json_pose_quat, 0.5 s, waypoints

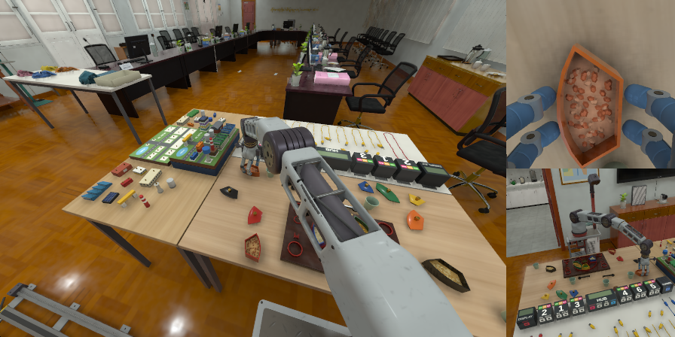R 916 404 33, -1 0 -100, 97 -23 0, 60, tips 18 -38 147, 18 38 146, -18 38 146, -18 -37 146. Base. Head 15 42. Camera 258 212 654, 71 19 -67, 26 -97 0
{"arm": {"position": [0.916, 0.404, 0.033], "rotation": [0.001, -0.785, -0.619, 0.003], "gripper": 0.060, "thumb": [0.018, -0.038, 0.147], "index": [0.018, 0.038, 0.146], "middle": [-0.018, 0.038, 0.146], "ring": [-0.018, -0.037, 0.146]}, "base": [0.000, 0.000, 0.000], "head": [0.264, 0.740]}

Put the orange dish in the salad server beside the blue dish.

{"arm": {"position": [0.911, 0.398, 0.039], "gripper": 0.038, "thumb": [0.018, -0.027, 0.146], "index": [0.018, 0.028, 0.145], "middle": [-0.018, 0.028, 0.145], "ring": [-0.018, -0.027, 0.146]}, "head": [0.265, 0.739]}
